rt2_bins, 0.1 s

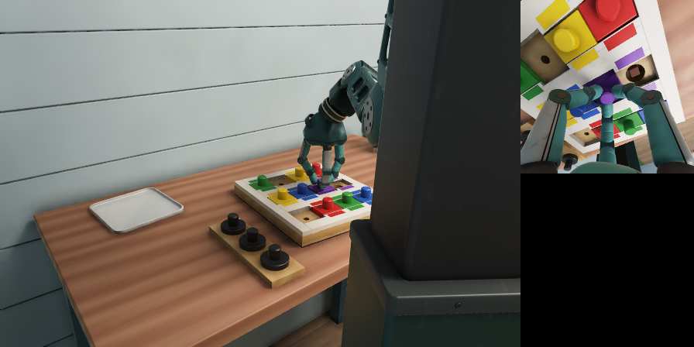R 450 38 55, 0 0 -100, -53 -85 0, 16, tips 0 -17 151, 14 8 151, -14 8 151. Base. Camera -386 212 411, 93 -3 -37, -4 -100 0

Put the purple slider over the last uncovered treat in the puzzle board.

0 129 126 128 128 128 128 253 128 128 128 128 128 128 128 128 128 128 128 128
